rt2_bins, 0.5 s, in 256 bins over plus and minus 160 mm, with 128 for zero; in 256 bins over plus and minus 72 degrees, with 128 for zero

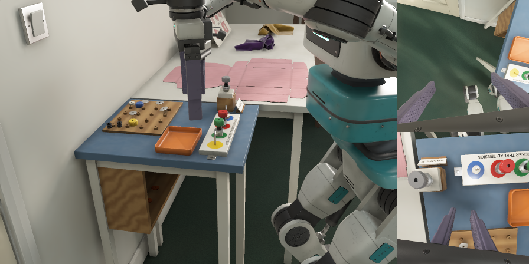R 414 -322 84, 0 0 -100, 53 85 0, 34. L 481 166 258, 0 0 -100, 0 -100 0, 128. Base. Camera 544 917 561, -9 -89 -45, -99 12 -4

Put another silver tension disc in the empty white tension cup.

0 192 69 120 128 128 160 187 128 128 128 128 128 128 0 128 128 128
